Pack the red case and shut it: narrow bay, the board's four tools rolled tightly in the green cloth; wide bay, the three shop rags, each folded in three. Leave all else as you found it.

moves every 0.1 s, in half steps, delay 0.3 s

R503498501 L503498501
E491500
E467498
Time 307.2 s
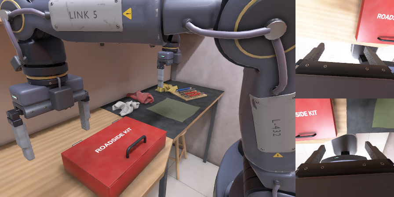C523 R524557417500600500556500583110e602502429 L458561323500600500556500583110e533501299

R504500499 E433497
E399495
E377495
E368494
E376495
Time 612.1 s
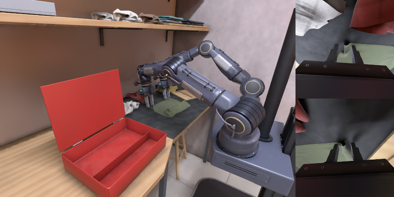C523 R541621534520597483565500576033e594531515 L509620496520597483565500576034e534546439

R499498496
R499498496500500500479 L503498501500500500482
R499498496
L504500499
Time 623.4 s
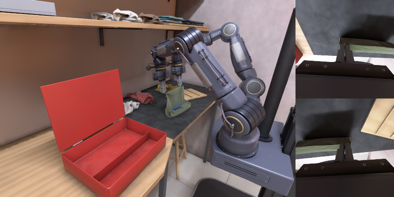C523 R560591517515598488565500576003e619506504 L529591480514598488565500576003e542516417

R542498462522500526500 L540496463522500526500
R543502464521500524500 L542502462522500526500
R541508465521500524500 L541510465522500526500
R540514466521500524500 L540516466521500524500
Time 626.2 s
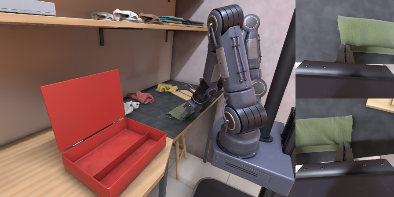C523 R585619496462587533565500576003e636496494 L554618459462587532565500576003e567498404

hold
hold
hold
hold
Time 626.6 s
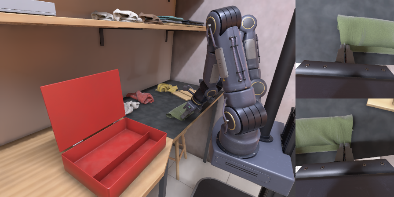C523 R585620496462587533565500576003e633497494 L554619459462586533565500576003e567498406

hold
L500500500
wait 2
L501498497
hold
R502500499500500500506 L499498498500500500506
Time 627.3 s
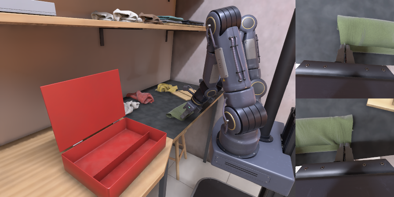C523 R585620496462587533565500576003e633497494 L554619459462586533565500576003e567498407

hold
hold
hold
R501498497500500500508 L503500498500500500508
hold
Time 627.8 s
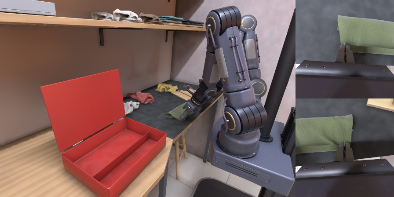C523 R585620496462587532565500576008e633497494 L554619459462586533565500576003e566498406

R502498499500500500504 L502498499500500500504
R505496504 L497496495
R511492509501500502504 L492492488500500500504
R512492511 L490492485
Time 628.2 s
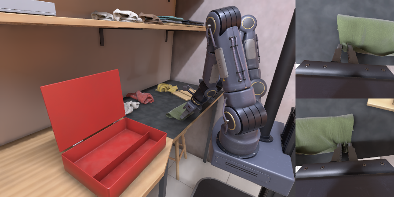C523 R585620496462587532565500576020e633497494 L554619459462587532565500576020e566498406

R512490514 L490490485
R512484518 L488484482
R516476523 L484478477
R518474524499500498500 L482474476
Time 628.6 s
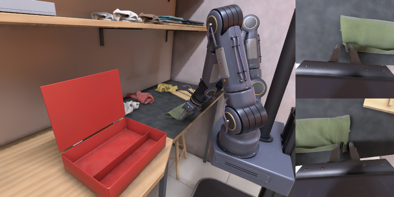C523 R586619498462586533565500576024e637497495 L552618457462587532565500576024e566498404

R514474524498500497504 L478474478499500498509
R505476525494500492500 L479476487493500493500
R498476526488500486508 L481478496488500486518
R495478525485500481500 L481478503484500484500
